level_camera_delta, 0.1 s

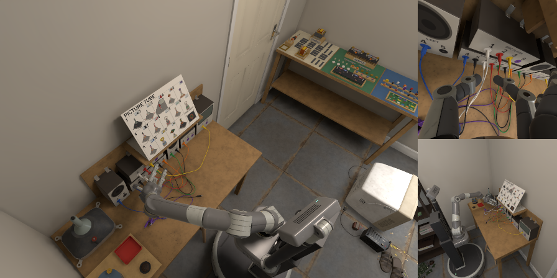R -256 1290 604, -29 66 69, 56 -47 68, 25, tips 0 -25 176, 30 125 156, 0 23 178, -30 123 158. Camera 1460, 6 81 59, 100 -7 0

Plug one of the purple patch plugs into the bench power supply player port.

R506496494499500500525t500487486i500500500m500512482r500501499
